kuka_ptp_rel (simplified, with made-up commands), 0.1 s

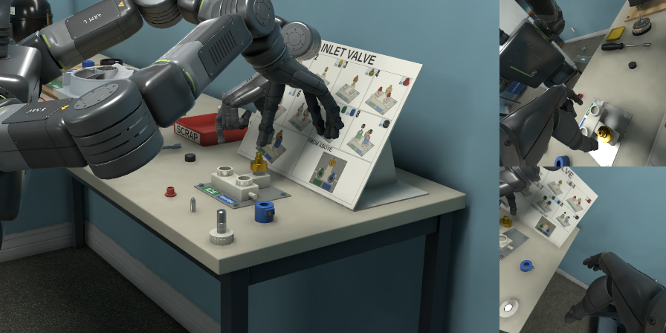R joints 119 53 -84 102 -91 76 -151, 533 -206 202, 0 0 -100, 92 38 0, 96, tips 15 -12 123, 21 106 124, 4 106 125, -13 107 122, -28 104 102. L joints 128 3 -138 57 157 -109 -154, 498 104 108, -1 0 -100, 99 -14 -1, 54, tips 15 3 124, 15 -89 125, 6 -44 75, -10 -40 66, -21 -39 60. Torso joints 197. Camera 261 -1452 564, 15 94 -31, 99 -16 1

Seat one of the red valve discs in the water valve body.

R: PTP_REL {A1 -0.03, A2 0.00, A3 -0.01, A4 -0.05, A5 0.00, A6 -0.03, A7 -0.05}
L: PTP_REL {A1 0.15, A2 4.20, A3 4.77, A4 8.22, A5 -1.80, A6 3.37, A7 6.95}
L: GRIP(38.2)
L: SET_thumb({thumb_x 0.1, thumb_y -3.8, thumb_z 0.2})
L: SET_index({index_x 0.0, index_y 4.7, index_z -0.1})
